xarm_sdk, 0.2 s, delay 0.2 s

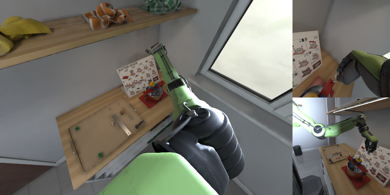R 547 -593 304, 0 1 -100, 16 -99 -1, 7, tips 15 33 124, 24 55 125, 7 55 125, -10 43 55. Base. Head -41 53. Camera 106 -50 800, 46 -40 -80, -65 -76 0
arm.set_servo_cartesian([547.3, -593.5, 304.0, -179.7, 0.0, 9.4])
arm.set_gripper_position(59)
arm.move_thumb(15.3, 33.0, 124.0)
arm.move_index(24.4, 54.5, 125.4)
arm.move_middle(6.9, 54.9, 125.5)
arm.move_ring(-9.9, 42.8, 55.4)
base.move(0.0, 0.0, 0.0)
head.move(-40.8, 52.7)

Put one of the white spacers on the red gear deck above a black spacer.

arm.set_servo_cartesian([549.1, -591.4, 304.1, -179.6, 0.0, 9.5])
arm.set_gripper_position(0)
arm.move_thumb(17.8, 44.8, 120.2)
arm.move_index(22.5, 48.0, 122.9)
arm.move_middle(6.4, 49.4, 123.0)
arm.move_ring(-9.9, 42.0, 55.9)
base.move(0.0, 0.0, -1.4)
